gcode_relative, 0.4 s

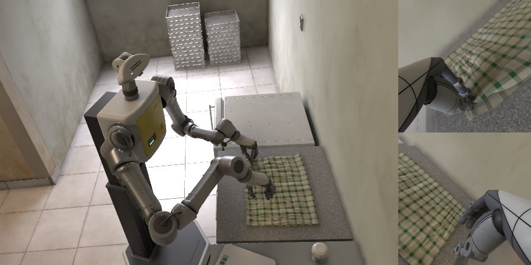R 641 -113 201, 0 0 -100, 89 46 0, 38, tips 14 24 134, 25 78 135, 6 78 135, -11 78 131. L 505 275 24, 14 1 -99, -99 -9 -14, 0, tips 17 -42 135, 26 -52 135, 9 -55 136, -11 -51 131. Camera 874 -1116 1367, -33 71 -62, 93 34 -11

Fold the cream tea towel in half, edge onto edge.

T1 G91 G1 X0.0 Y0.0 Z0.0 A0.0 B0.0 C0.0 S38.3
T2 G91 G1 X3.6 Y-0.2 Z7.9 A-0.1 B3.0 C0.0 S0.0
